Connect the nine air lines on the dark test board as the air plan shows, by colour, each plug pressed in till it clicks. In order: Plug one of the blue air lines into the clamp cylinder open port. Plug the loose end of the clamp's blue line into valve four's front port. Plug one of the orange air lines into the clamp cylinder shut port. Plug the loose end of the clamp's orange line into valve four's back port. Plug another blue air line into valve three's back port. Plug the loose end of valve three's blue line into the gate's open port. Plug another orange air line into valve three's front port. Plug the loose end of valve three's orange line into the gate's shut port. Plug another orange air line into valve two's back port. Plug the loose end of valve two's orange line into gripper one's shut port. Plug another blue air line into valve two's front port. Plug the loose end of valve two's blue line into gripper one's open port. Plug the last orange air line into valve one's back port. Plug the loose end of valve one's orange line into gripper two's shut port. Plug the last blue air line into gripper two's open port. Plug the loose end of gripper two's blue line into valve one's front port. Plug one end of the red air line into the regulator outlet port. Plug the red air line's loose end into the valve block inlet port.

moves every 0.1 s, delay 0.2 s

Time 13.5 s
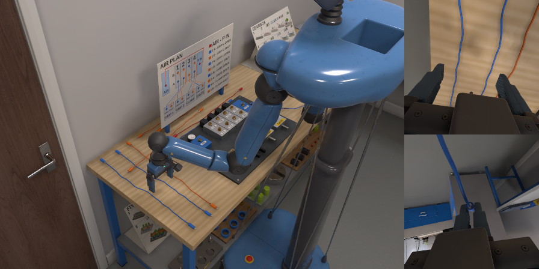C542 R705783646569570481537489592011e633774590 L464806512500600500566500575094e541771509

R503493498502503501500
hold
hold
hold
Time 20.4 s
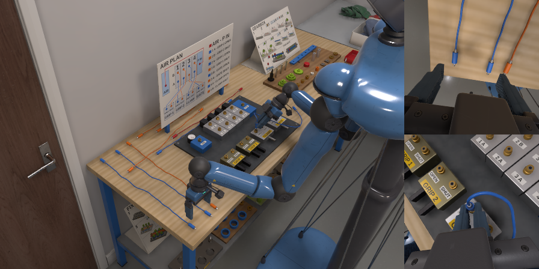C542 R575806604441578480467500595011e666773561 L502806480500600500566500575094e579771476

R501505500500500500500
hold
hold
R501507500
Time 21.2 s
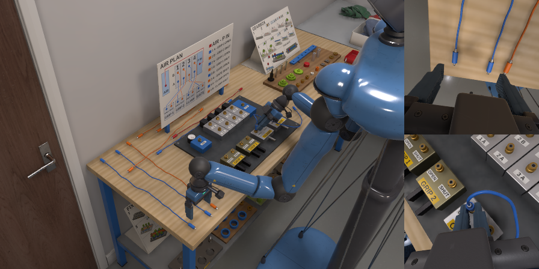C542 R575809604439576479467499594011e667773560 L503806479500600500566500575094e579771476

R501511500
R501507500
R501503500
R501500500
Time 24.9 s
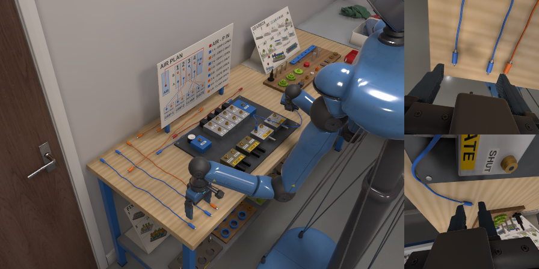C542 R623809644519581556409493541024e669774557 L502806480500600500566500575094e579771476

R500501500501499499500
R500500500
hold
R501499502501497500500
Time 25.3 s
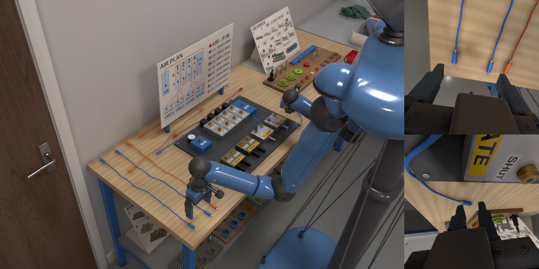C542 R624811646523577560407500536024e669774557 L502807480500600500566500575094e579771476

R504499507503490500500
R506499512506484499500
R508499514507482499500
R509499517507481500500
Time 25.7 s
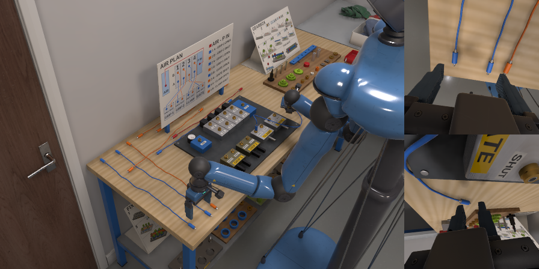C542 R624811647519575563404499529024e671774555 L502807480500600500566500575094e579771476

R511501519507480500500
R513504520506481499500
R514508521505486499500
R513511519504491500500
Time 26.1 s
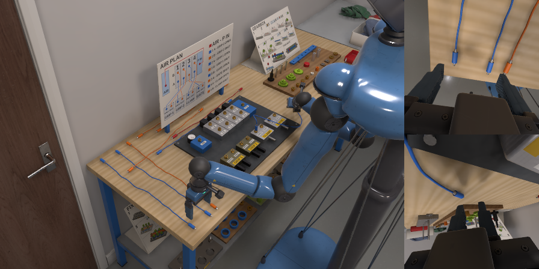C542 R628811655500568573400499501024e677773548 L502806480500600500566500575094e579771476

R511515514
R508517510
R504516506
R502513503
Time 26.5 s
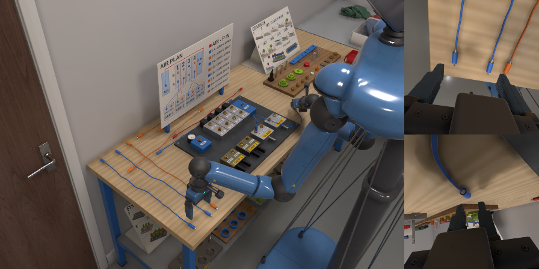C542 R634816663489564576401500486024e676773546 L502806480500600500566500575094e579771476

R501509502
R500506501
R500503500
R500503500500500500475
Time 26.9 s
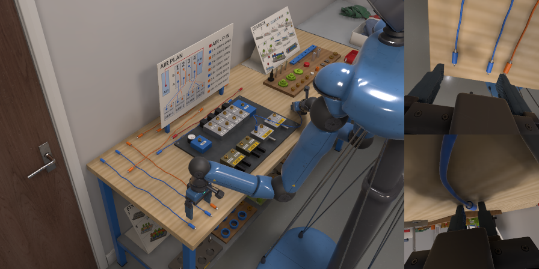C542 R635822665489564576401500486024e675773548 L502806480500600500566500575094e579771476

hold
hold
hold
hold
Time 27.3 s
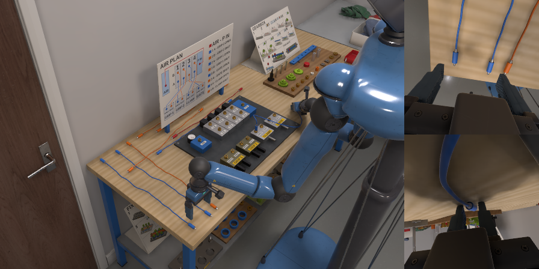C542 R635822665489563576401500486024e675773548 L502806479500600500566500575094e579771476

hold
hold
hold
R499488499498500500500
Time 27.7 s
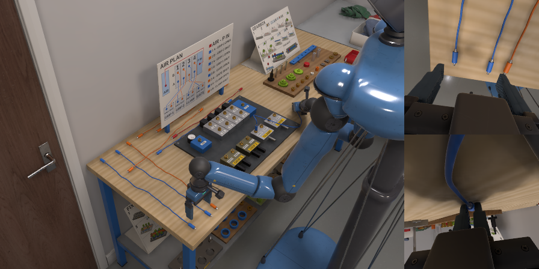C542 R636822665489564576401500486011e675773548 L503806479500600500566500575094e579771476

R496474498497501502500
R483468495490506507500
R469471489482512513500
R455481484474517516500
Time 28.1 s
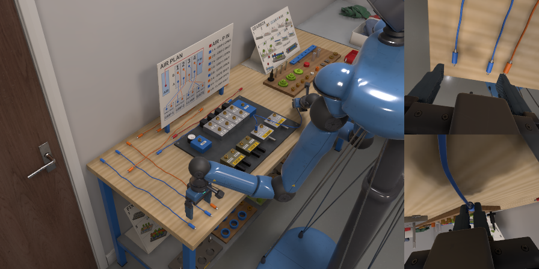C542 R634815664489567574401497488011e675773548 L502806480500600500566500575094e579771476

R446491480469519516500
R440493478466520515500
R438491476465520513500
R437488478464519514500
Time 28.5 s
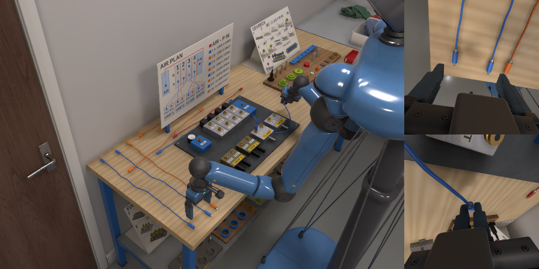C542 R614808657486587547405475519011e667773562 L502806480500600500566500575094e579771476

R437485481465518515500
R439482484466517516500
R442482485468516515500
R450484486471514513500
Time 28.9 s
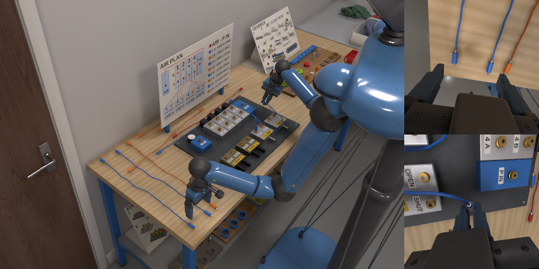C542 R586803648473596504422476557011e651767582 L502806480500600500566500575094e579771476

R457487487474512512500
R466497490478510509500
R475508493482508506500
R485515495489506504500
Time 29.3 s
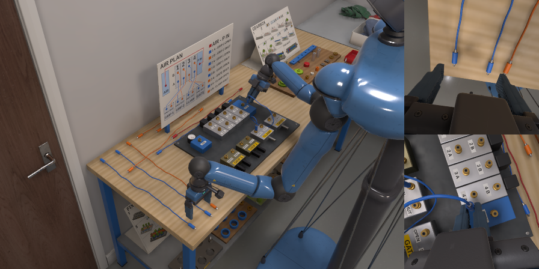C542 R565797643454584473438491578011e641759595 L502807480500600500566500575094e579771476

R494517497495503502500
R499511499
hold
hold
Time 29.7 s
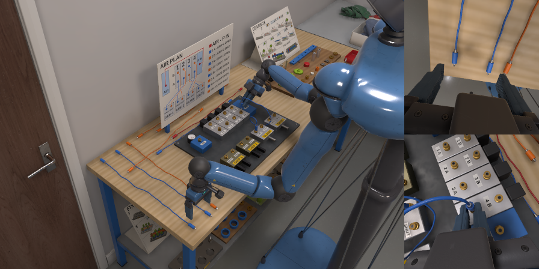C542 R560803641448578464444500583011e639757598 L502807480500600500566500575094e579771476

hold
R500505499500501500500
R500509499
R500509499
R500507500
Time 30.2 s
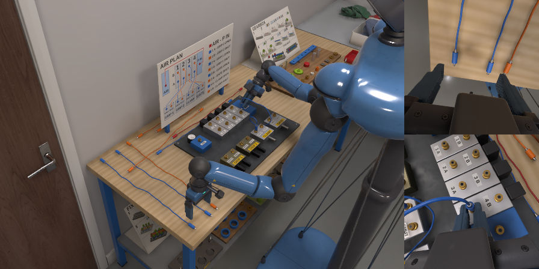C542 R560804641448578465444500583011e639757598 L502806480500600500566500575094e579771476

R500507500
R501507500
hold
hold
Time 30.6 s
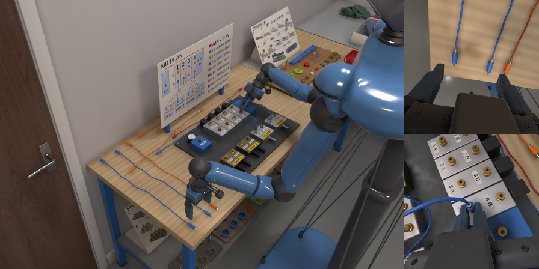C542 R560807641447577465444500583011e639757598 L502806480500600500566500575094e579771476

hold
R500509500
R500512500
R501514500
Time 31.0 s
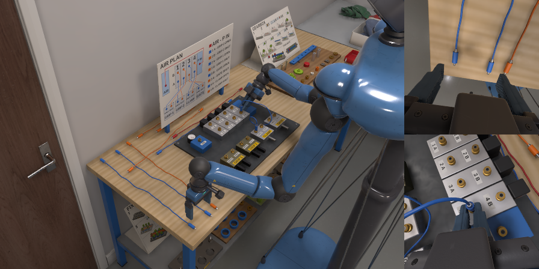C542 R560808641447577465444500583011e639757598 L502807479500600500566500575094e579771476

R501517500
hold
hold
R500509500
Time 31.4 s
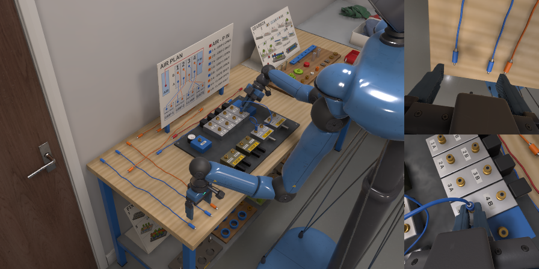C542 R560809641446576465444499583011e639756599 L503806479500600500566500575094e579771476

R500505500
R500502500
R500500500
R500499500
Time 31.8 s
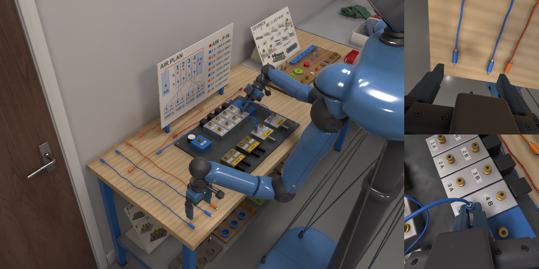C542 R560809641447577465444500583011e639756598 L503807479500600500566500575094e579771476

hold
hold
hold
hold
hold
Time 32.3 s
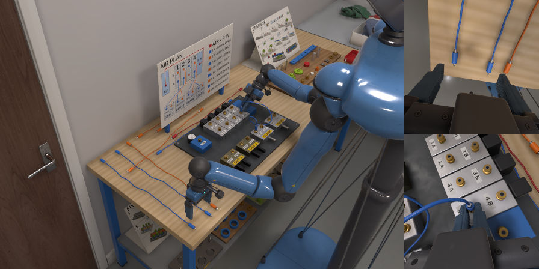C542 R560809641448578465444500583011e639757598 L502806480500600500566500575094e579771476

hold
R501498500500500500513
hold
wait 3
R500501500
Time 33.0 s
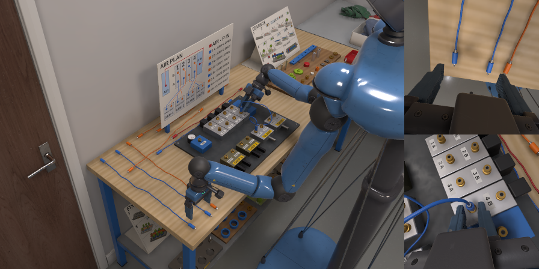C542 R560809641448578465444500583024e639757598 L502806480500600500566500575094e579771476

R503495502
R509483507
R514470511
R517461512
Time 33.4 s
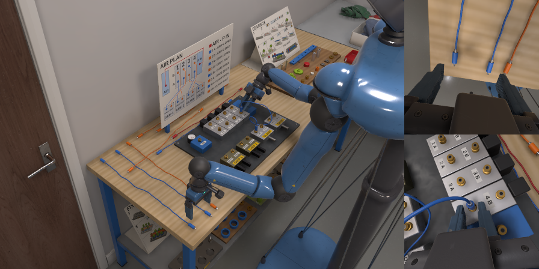C542 R561807641448578465444500583024e639757598 L502807480500600500566500575094e579771476

R515457510
R510457507
R506460504
R503465502
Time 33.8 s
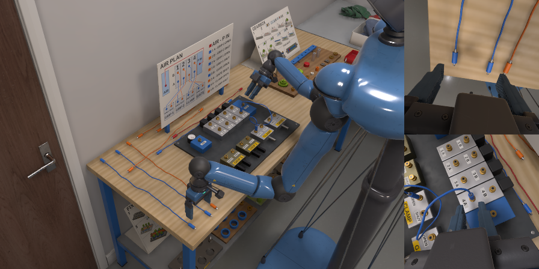C542 R568790646447578465445500583024e642757600 L503806480500600500566500575094e579771476

R502471500
R501477499
R501485499
R501493500
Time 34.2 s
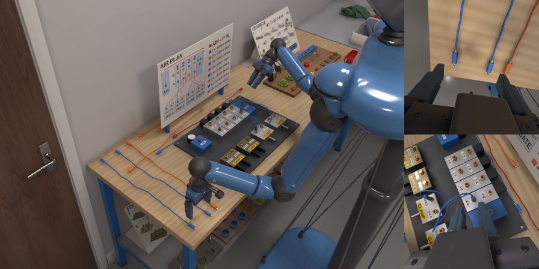C542 R569775647448578465445500583024e641754603 L502807480500600500566500575094e579771476

hold
hold
hold
hold
hold
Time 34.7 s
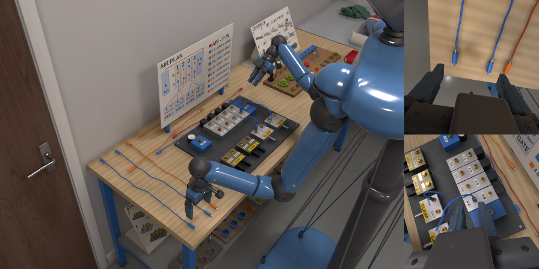C542 R569773647448578465444500583024e640754604 L502806480500600500566500575094e579771476

B503497500
B507493500
B512488500
B517484500
B523479500
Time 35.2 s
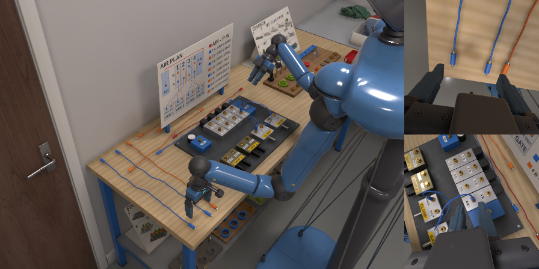C542 R569772649448578465444500583024e640754606 L502807482500600500566500575094e579771478

B526475500
B529472500
B531470500
B533468500
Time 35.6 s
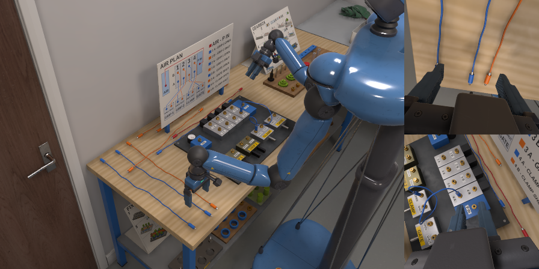C542 R568773664448578465444500583024e639754618 L501807496500600500566500575094e577771490

R500500500 B535467500
B535467500
B535467500
B533468500
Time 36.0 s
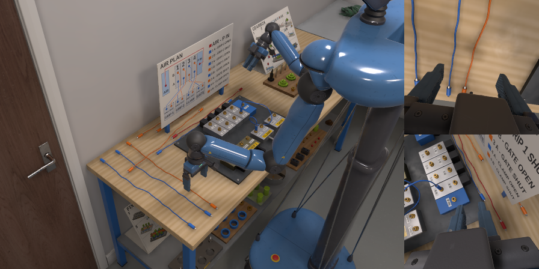C542 R566773684448578465444500583024e637754638 L499806517500600500566500575094e576771510

B532469500
B529472500
B526476500
B521480500
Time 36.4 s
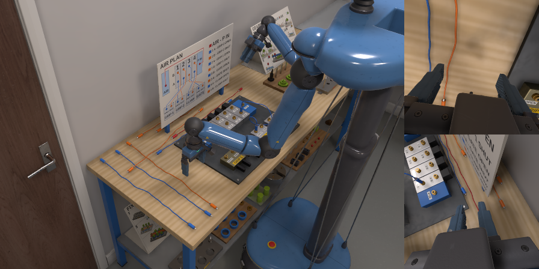C542 R564773704448578465444500583024e636754659 L497807537500600500566500575094e574771531

B517483500
B512488500
B507493500
hold
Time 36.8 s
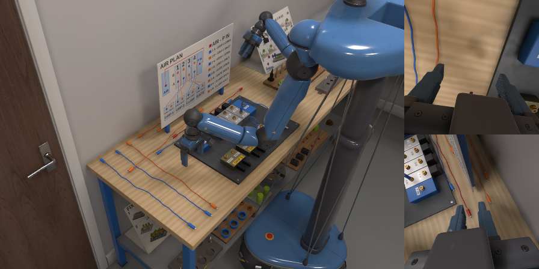C542 R563773717448578465444500583024e635754672 L496807550500600500566500575094e573771544

hold
hold
hold
hold
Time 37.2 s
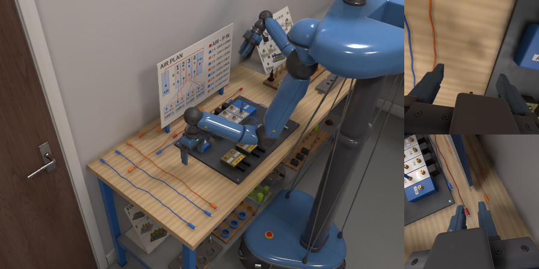C542 R563773718448578465444500583024e634754675 L496806551500600500566500575094e573771547

hold
hold
hold
hold
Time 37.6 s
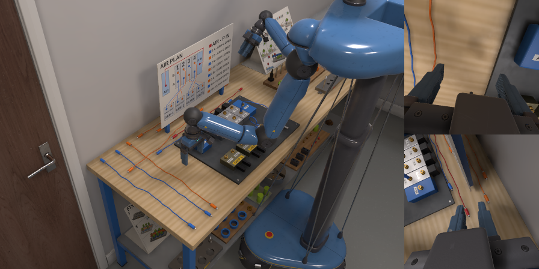C542 R563773718448578465444500583024e634754675 L496806551500600500566500575094e573771547

R491511497501505497500
R482525496501510495500
R475535499502508496500
R472541503504504498500
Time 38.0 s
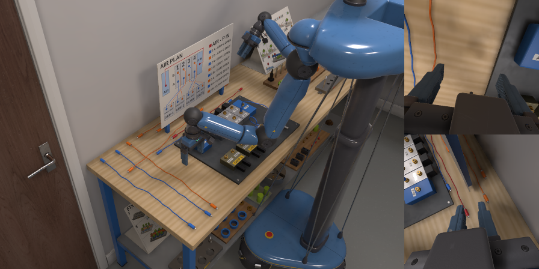C542 R561776717448579468449501586024e634754674 L497806551500600500566500575094e573771547

R472541505503503500500
R475539504501503500500
R481535502500503500500
R487531500500503500500
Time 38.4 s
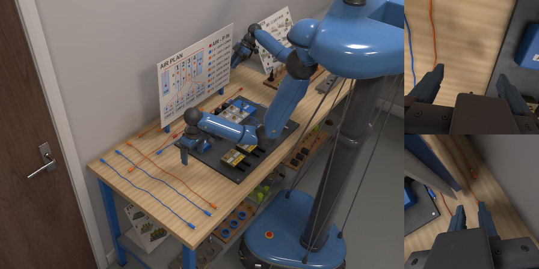C542 R549794718449582474455500589024e630754671 L496807551500600500566500575094e573771547

R492526498
R496519498501501500500
R499510499
R500503500
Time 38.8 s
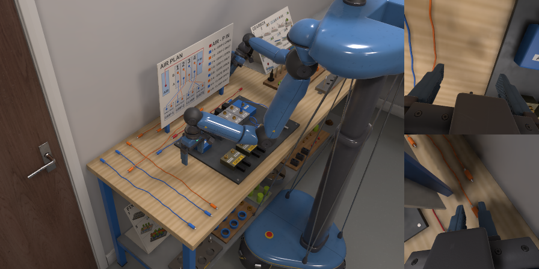C542 R543807718448582475457500590024e626751672 L496806551500600500566500575094e573771547

hold
hold
R499508500
R498517500
R497521500
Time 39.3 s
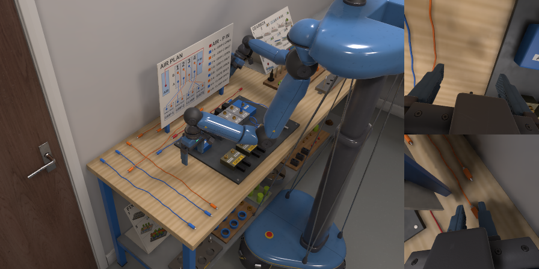C542 R543808718448582476458500591024e626751672 L496806551500600500566500575094e573771547

R498521500
R498520500
R499518499
R499512500
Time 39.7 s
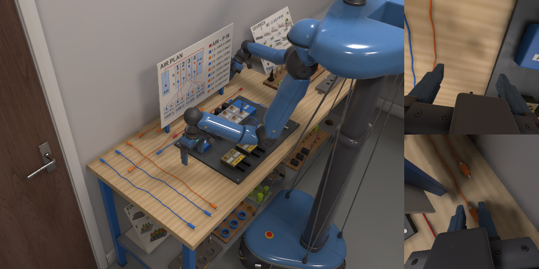C542 R542817718448582476458500591024e623748674 L496807551500600500566500575094e573771547

R500508500
R500503500
R500502500
hold
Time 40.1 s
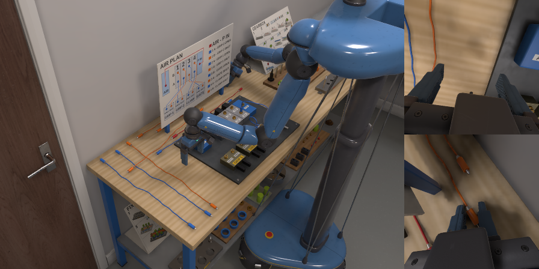C542 R542823718448582476458500591024e621745677 L496806551500600500566500575094e573771547

R500502499500500500475
hold
hold
hold
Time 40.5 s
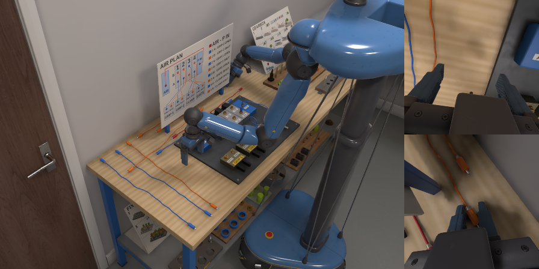C542 R542823718448582476458500591024e621745677 L497806551500600500566500575094e573771547

hold
hold
hold
hold
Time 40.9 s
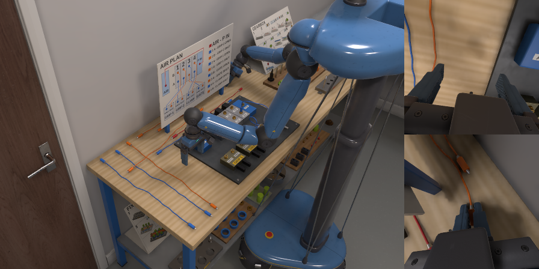C542 R542823718448582476458500591011e621745677 L497806550500600500566500575094e573771547

R500488501
R502474500500501500500
R510471495500502500500
R519476488499504500500
R530486478499506500500
